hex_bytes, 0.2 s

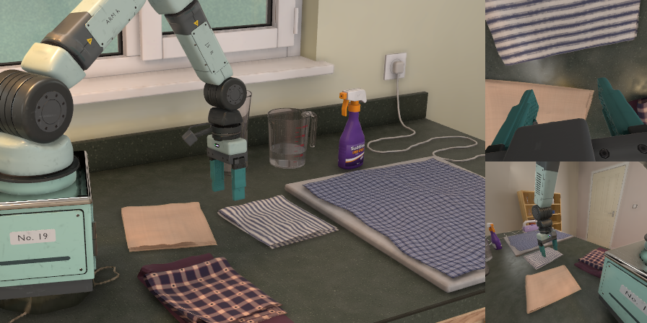R -23 668 1663, 4 100 -8, 55 -9 -83, 75. Camera 767, 1 34 94, 100 -2 0

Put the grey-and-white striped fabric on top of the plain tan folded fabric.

9CE6BB85788B8117E7334
